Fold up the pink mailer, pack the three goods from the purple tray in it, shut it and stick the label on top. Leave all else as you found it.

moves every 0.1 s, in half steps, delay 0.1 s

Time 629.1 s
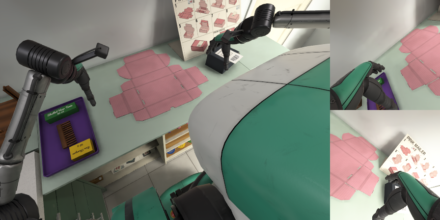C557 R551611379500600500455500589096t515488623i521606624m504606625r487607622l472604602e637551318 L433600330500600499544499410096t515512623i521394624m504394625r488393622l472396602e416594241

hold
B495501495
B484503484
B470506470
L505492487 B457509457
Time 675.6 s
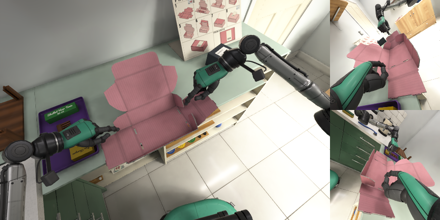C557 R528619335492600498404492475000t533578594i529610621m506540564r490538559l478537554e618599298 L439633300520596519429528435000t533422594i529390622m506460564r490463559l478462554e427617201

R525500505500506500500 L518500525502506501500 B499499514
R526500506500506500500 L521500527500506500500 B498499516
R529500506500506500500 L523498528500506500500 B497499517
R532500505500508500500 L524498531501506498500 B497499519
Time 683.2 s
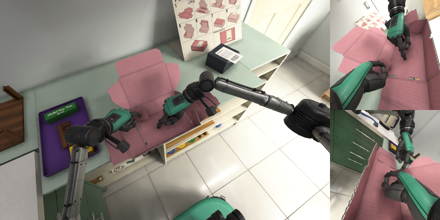C557 R502645325493600498403493477000t533578594i529610622m506540564r490538559l478537554e605610306 L460639314505599512458513410000t533422594i530390621m506460564r490463559l478462554e442624211

L442486461515542490500
L414502469520544486500i499499500
Ri497474505 L417524460521526485500i499500501
L445536425520494482500i499501501
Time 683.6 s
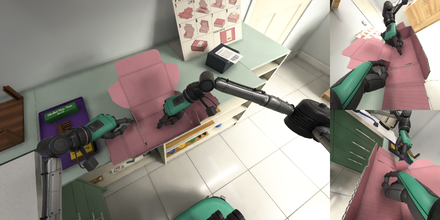C557 R502645325493600498403493477000t533578594i529609622m506540564r490538559l478537554e606610306 L445640304518595525441531425000t533422594i529389621m506460564r490463559l478462554e439624203

L469538393516476484500
Ri496475505 L482530382513474489500i500501500
L499520385505482496500e498472343
L523514392497492501500e500452367
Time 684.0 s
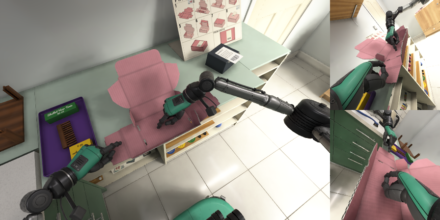C557 R502645324493600498403493477000t533578594i528609622m506540564r490538559l478537554e606610306 L444645279518592535456540420000t533422594i529390621m506460564r490463559l478462554e440626168

L543508412495500501500e509460398
Ri498476504e493492503 L554506437495504501500
L554504472496506500500
L550502509498506499500
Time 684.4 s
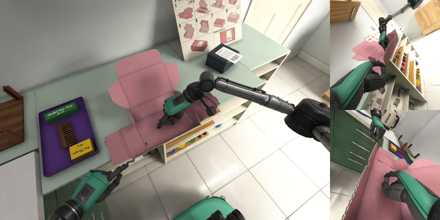C557 R502645324493600498403493477000t533578594i529610621m506540564r490538559l478537554e606609306 L454646268518593533454538420000t533422594i529390621m506460564r490463559l478462554e443620152

L531500537498508499500
L501496557501512498500
L481490568501522498500e488534591
L476482574498534499500e493540624
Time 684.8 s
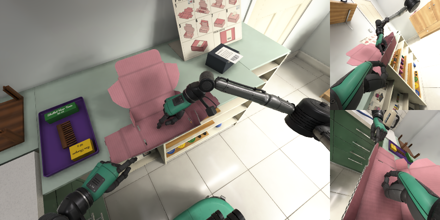C557 R502645324493600498403493477000t533578594i529610621m506540564r490538559l478537554e606609306 L456645279523592530443538427000t533422594i529391622m506460564r490463559l478462554e439624165

L485478575495542504500
L501478573493544508500
L517480566491544511500i500498499
L529482557491542515500
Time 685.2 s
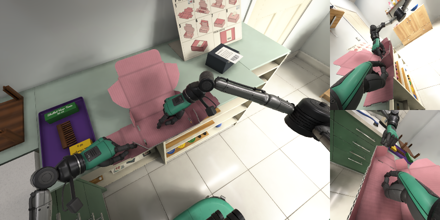C557 R502645325493600498403493477000t533578594i529609621m506540564r490538559l478537554e606609306 L456641293526595516420530448000t533422594i529392622m506460564r490463559l478462554e438626195

L539488547492538516500i500497499
Ri496476505 L549496539493536515500
L553506525495532513500
L550514506498524511500i500498499
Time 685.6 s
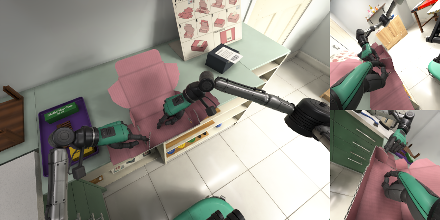C557 R502645324493600498403493477000t533578594i529610621m506540564r490538559l478537554e606609306 L465640299519598507408520468000t533422594i528391621m506460564r490463559l478462554e442621214

L517508499500506504500
L466494506501482494500
L430492496504464486500i501499500
L421506464509458482500
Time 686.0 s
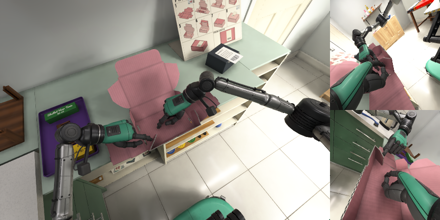C557 R502645324493600498403493477000t533578594i529610621m506540564r490538559l478537554e606609306 L461640298521597510411523460000t533422594i528389621m506460564r490463559l478462554e440622210

L440512457508468484500i500501501
L469506477502484492500i500502501
Ri497476505
L501504505500500500500
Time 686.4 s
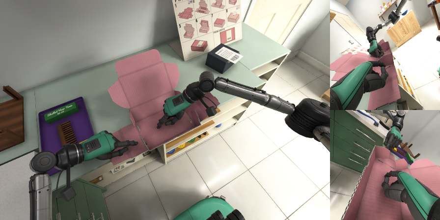C557 R502645324493600498403493477000t533578594i529610621m506540564r490538559l478537554e606610306 L454641292526595517420531448000t533422594i529390622m506460564r490463559l478462554e438625198

L500504504
hold
hold
Ri497476505 L500486507486474489500
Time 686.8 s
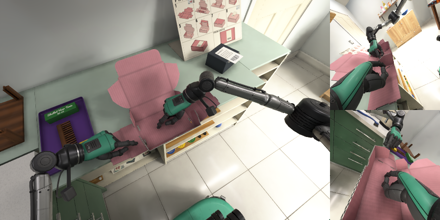C557 R502645324493600498403493477000t533578594i529610621m506540564r490538559l478537554e606610306 L454640292526595517422531446000t533422594i529390622m506460564r490463559l478462554e438625197

L499470509473448479500
L498468508468442472500e487488471
L496476507468446467500
L494486510470452461500
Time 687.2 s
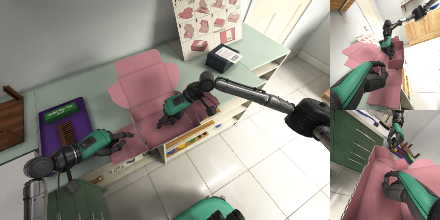C557 R502645324493600498403493477000t533578594i529610621m506540564r490538559l478537554e606609306 L454634293539591510454529416000t533422594i529390622m506460564r490463559l478462554e436623192

L489494514474454454500
L483498520477456449500
L480502525481460447500
L479506532484464441500
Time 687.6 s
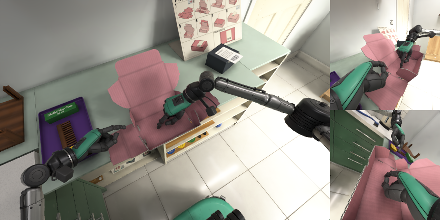C557 R502645324493600498403493477000t533578594i529610621m506540564r490538559l478537554e606609306 L452632297571569515499522403000t533422594i529390622m506460564r490463559l478462554e438626189

L479506534489468440500
L487506522495480462500
L494504510498492487500
hold
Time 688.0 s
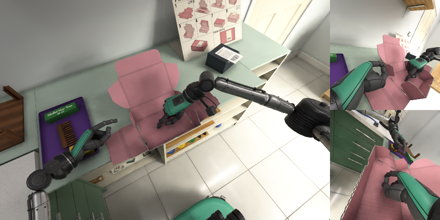C557 R502645324493600498403493477000t533578594i529610621m506540564r490538559l478537554e606609306 L450632301582552523516518403000t533422594i529390622m506460564r490463559l478462554e441630190

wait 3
L500504504
L498506508
hold
hold
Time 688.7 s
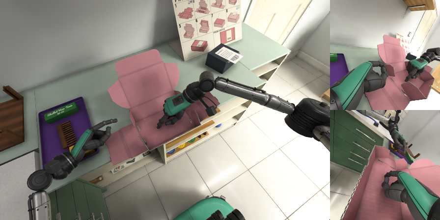C557 R502645324493600498403493477000t533578594i529610621m506540564r490538559l478537554e606609306 L450632301582552523516518403000t533422594i529390622m506460564r490463559l478462554e441630190

hold
Lt500501501
Lt500511512i499496497m500500506r500500501
Lt498539529i496489493m499490530r499500518l501504506
Lt489586525i494488492m499458549r497477548l499495534
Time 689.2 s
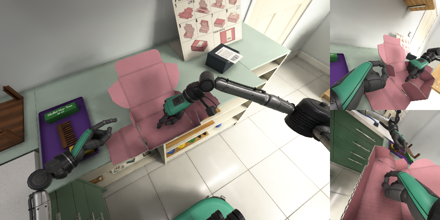C557 R502645324493600498403493477000t533578594i529610621m506540564r490538559l478537554e606609306 L450632301582552523516518403013t532447617i526383617m504456586r490464572l479465559e441630190

Lt484595502i494485488m500422537r494429550l495458550
Lt486571485m502427513r498409522l486419526
Lt492535483i498494495m498457495l492423495
Lt497512491m499482494r502472489l499455478
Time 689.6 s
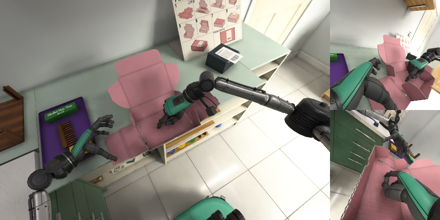C557 R502645324493600498403493477000t533578594i529610621m506540564r490538559l478537554e606609306 L450632301582552523516518403096t517533611i521371607m506378612r487377609l468391598e441630190

Lm498491496r501493495l502486487
Lt500501498l502495494
Ri497475506 L496514523496504500500t499500498r500499499
L496530549489512498500t497500498
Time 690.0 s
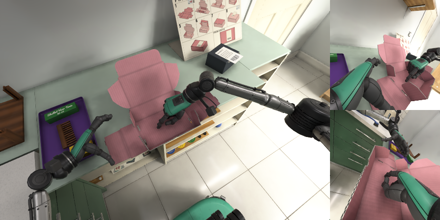C557 R502645324493600498403493477000t533578594i528610622m506540564r490538559l478537554e606609306 L449634304583552520514516402096t515536607i521370607m504370608r488370604l469375583e441630193

L503538560487514499500t500500499
Ri498476505 L513534559488512500500
L525524548493508500500
Ri497477505 L537514536498502499500
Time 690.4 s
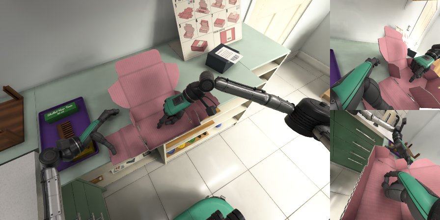C557 R502645325493600498403493477000t533578594i529610622m506540564r490538559l478537554e606609306 L453640315585552509505509401096t515536606i521370607m504369608r487369604l469375583e444627209

L547510530501500494500
L556508531502500489500
L547506514503500490500
L531502488504498493500e500520469
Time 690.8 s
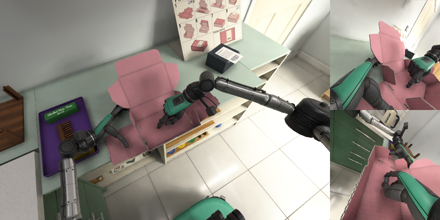C557 R502645325493600498403493477000t533578594i529610622m506540564r490538559l478537554e606609306 L464641318588547511506511401096t515536606i521370607m504369608r487369604l469375583e448631212

L521498473504494493500e492520451
L520498467502492492500i501500500
Ri496477504 L521500468502490489500
L523500469504486486500i501500500
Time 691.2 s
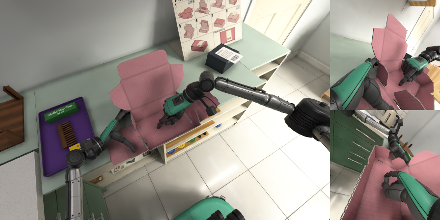C557 R502645325493600498403493477000t533578594i529610622m506540564r490538559l478537554e606610306 L468640312589542517512513402096t515536606i521370606m504369608r487369604l469375583e447636200

L526502480505480487500
L524502496506472490500i500501501
L525502505507468492500
L524500510507468492500t500499501m500502501r500501501l500500501
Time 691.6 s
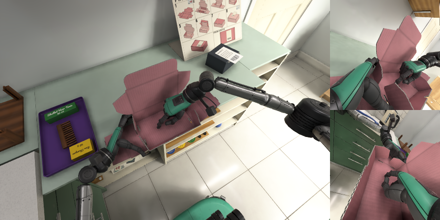C557 R502645324493600498403493477000t533578594i529610621m506540564r490538559l478537554e606610306 L474639311586533539536516408096t515536606i520369606m504369608r487369604l469375583e450641189

Ri497476505 L514496511503478490500t500496505m500506505r500505505l501503505
L503490511498490487500
L499492513496494484500t503500500m500505504r500505504l502504505
Ri498478505 L499496513494494483500t506498501i500503502m500500499r500503503l501503503
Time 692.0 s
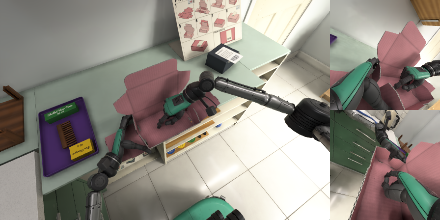C557 R502645324493600498403493477000t533578594i528608621m506540564r490538559l478537554e606610306 L474637312585526545543513411096t509535607i521370607m504375613r488374609l470379588e452642186

Ri497479505 L498502508494492483500t508496502i499504502r500502502
Ri497478505 L498506503496490484500t509495504i499503502m500499499r500502501
Ri497478505 L499508502498492487500t508495505
Ri497479505 Lt509495504
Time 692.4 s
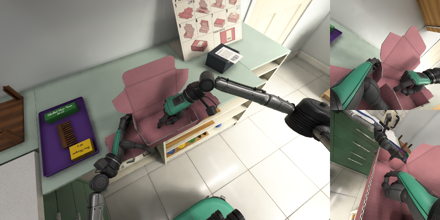C557 R502645325493600498403493477000t533578594i529609622m506540564r490538559l478537554e606609306 L474637312586518548547508412096t510535607i520373608m504375612r488377611l471381590e453643185

Lt508496503l500500501
Lt506497502
Li500499500
Ll499501501
Ri497479505 Li500501500
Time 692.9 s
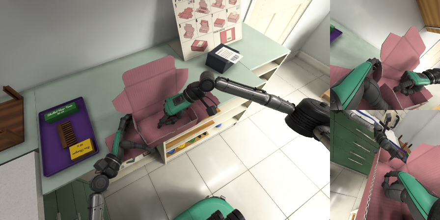C557 R502645325493600498403493477000t533578594i529609622m506540564r490538559l478537554e606610306 L474637312586519548547508412096t512534608i520371608m504375612r488378611l471381591e453643185

hold
R505536503503498483500i497480505 L500510507
R504536505503496483500 L500510507495492492500
R501536510503492483500 L499510509495488492500
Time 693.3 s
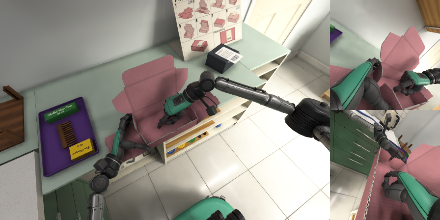C557 R502645325493600498403493475000t533578594i529609622m506540564r490538559l478537554e605610306 L474637312585519549548508413096t511534607i520372608m504375612r488378611l471382591e453643185

R499536518505490484500 L499510509496486495500i501500500
R496536523505488484500 L500510512496482495500
R495536525505488484500i495481504 L499510513497480493500t507496504
R496536523505488484500 L497510512499484495500t504496504i500502502l500499499e496496491
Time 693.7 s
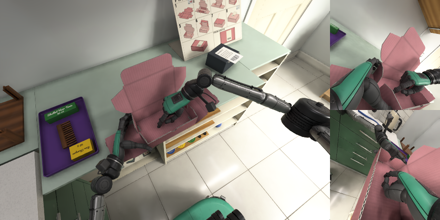C557 R500645328493600498406492468000t533578594i531607622m506540564r490538559l478537554e601609307 L474637312582519554554507416096t511535607i521372608m504375612r488378611l471382591e452642183

R497536517505492484500i494483503 L497510512499486495500e497496493
R499536513506496483500i494484503 Lt504496503
Ri494485503 Ll500500501
Ri494485503 Lt505497502i501501500
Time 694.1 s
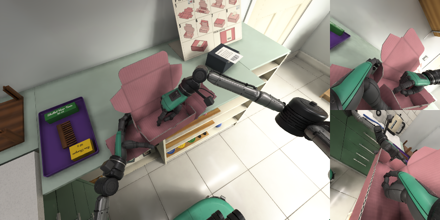C557 R499645330494600497408493462000t533578594i531606622m506540564r490538559l478537554e597609307 L473637313579518559559507419096t510535608i520373609m504375612r488378611l471381590e451641182

Ri493485503 Li501500500
hold
L500510507t505496503l499499499
Ri492485504 L509510505498500496500i500502501
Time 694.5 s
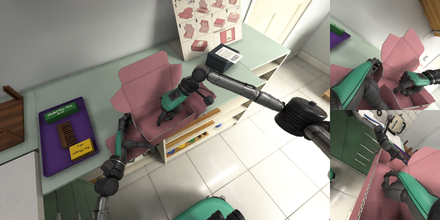C557 R499645330494600497408493462000t533578594i530606622m506540564r490538559l478537554e597609307 L474637313579518559559507420096t510535607i521372608m504375612r488378611l472383592e451641182

R502518508 L511510504498502496500
R504484509i492486504 Lt504497502i500503502m500501500
R502462508i493488503 L507510509t502498502i500504503m500502501r500500501l500499499
R501456503i498499501 Lt499498501
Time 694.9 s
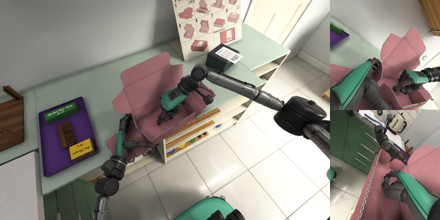C557 R500641331498600499407498462000t533578594i523594625m506540564r490538559l478537554e596606308 L475637313579518558558507419096t514533609i521373609m504375612r488377611l472383592e451641182

R512442503502502497500i504509499 Lt498498501r500501501
R534414509501504498500i506511498e523460509 L502510501l500501500
R554404523500504500500i505508497e534456506 Li501502502
R566426535499502502500i502506497e536468503
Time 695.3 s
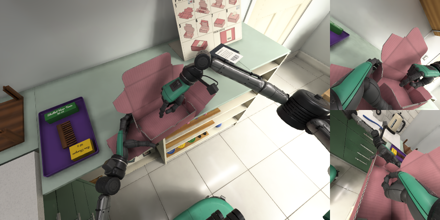C557 R505627332499600500407499464000t533578594i527604624m506540564r490538559l478537554e600599309 L475637313579518558558507419096t512532609i521374610m504375613r488378612l472384593e451641182

R577454551496498507500i501505498 Lt498498502i501503502m501501501l500498498
R590474568493496515500
R598488577491496523500 Lm501502502r500501501
R602504579490496529500 Lt499498501i500503502m499502501r500502501l500498499
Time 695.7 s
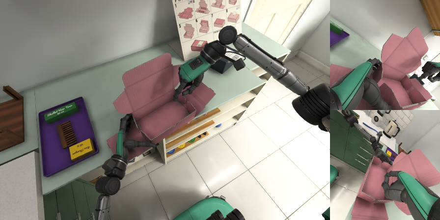C557 R522617345491600497408491463000t533578594i529610621m506540564r490538559l478537554e609598309 L475637313579518558558507419096t511532610i522374610m505376613r488378612l473385594e451641182

R600516578488496532500
R596526576485496537500 Lt500498502m500502501
R588540567488500544500e497512498
R575560554497510545500
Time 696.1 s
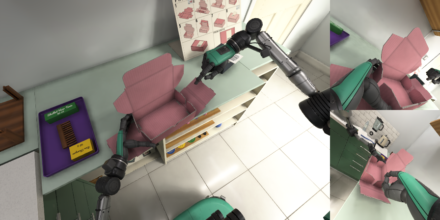C557 R542621362465593485415462463000t533578594i529610621m506540564r490538559l478537554e611601308 L475637313579518558558507419096t512532611i521374611m504377614r488379613l472384593e451641182

R551582535507516544500 Lt500497501i500504502m500502501l500501501
R517606515514514543500 Lt500498501
R486586496517512534500 Lt500497502m500503502r500501501
R465534481516510516500 Li500503502
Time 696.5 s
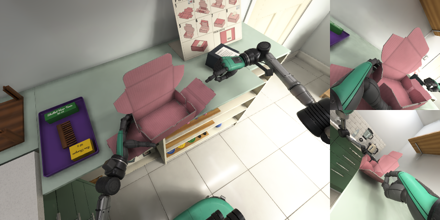C557 R548640368434575496430436468000t533578594i529610621m506540564r490538559l478537554e616614302 L475637313579518558558507419096t512531611i521376611m505378615r488380613l473385594e451641182

R455486473513506505500 Ll500501501
R455468473511502504500e528506484 Li500503502r500502501
R457466479511496502500e514496497 Lt499498501m501503501
R457464482508492498500e496492507 Lt499498501i500504503r500503501
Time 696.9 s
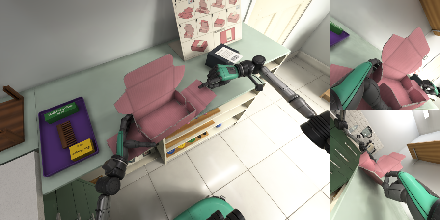C557 R539635363431572504432437463000t533578594i529610621m506540564r490538559l478537554e622617299 L475637313579518558558507419096t512529613i521376611m505378615r488380614l473385594e451641182

R455468482505490496500e484492511 Lt498496502i500506504m501505502l500502501
R452470478505490496500e484490511 Lt499497502i500505503
R452478476503492495500 Li500503502m500503502l499500500
R453482474503494495500 Lt501499500i500501500m500502501
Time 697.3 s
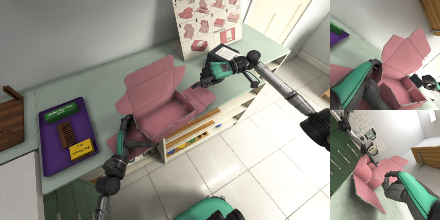C557 R530629358433574502432440457000t533578594i529610621m506540564r490538559l478537554e619615301 L475637313579518558558507419096t512528614i521377613m505379616r488381614l473387596e451641182

R461488479503498495500 Lt501500500r500501501
Lt501501499i500501500m500502500
R496498500500500500500 Lt501502499i500501501m500501501
hold
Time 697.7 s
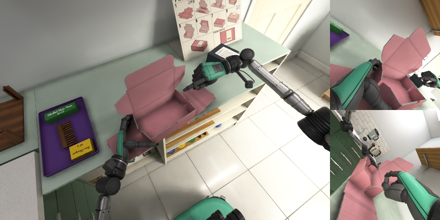C557 R524627355435576502431443455000t533578594i529610621m506540564r490538559l478537554e618615301 L475637313579518558558507419096t513528613i522376612m505378615r488380614l473386595e451641182

R500500500 Lr500502501
hold
Rt499492509i499499500m500499505r500499501 Lm500502500
Rt496467527i496498502m499502527r500496514l501497506
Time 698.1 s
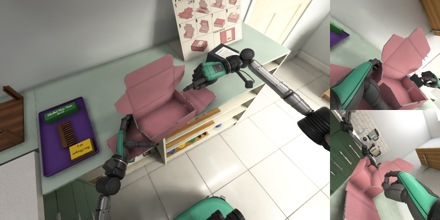C557 R524627355435576502432443455000t533578595i529610621m506540564r490538559l478537554e618615301 L475637313579518559558507419096t513529613i522376612m505378616r488380614l473386595e451641182

Rt490439531i494497503m499530554r498512548l501499530
Rt487429518i494496502m499553551r497544560l497525551
Rt486444502m499560528r497569542l492563541
Rt491468496m499538507r499555513l493565515
